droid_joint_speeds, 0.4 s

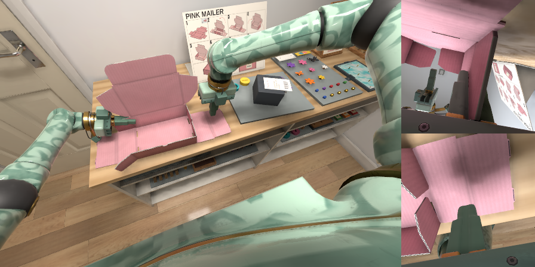R joints 108 42 -117 106 115 -76 85, 471 -192 101, 1 7 -100, -5 -100 -8, 0. L joints 57 19 -43 39 146 -97 110, 577 105 50, -5 -94 -32, 100 -5 -1, 2. Torso joints 323. Base. Camera 138 -24 525, 51 -18 -84, -34 -94 0

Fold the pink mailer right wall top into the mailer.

[-0.12, 0.48, 0.00, -0.15, 0.03, 0.14, -0.70, 1.00, 0.01, -0.13, 0.32, -0.32, 0.08, -0.33, -0.03, 1.00, -0.003, 0.000, 0.000, 0.000]
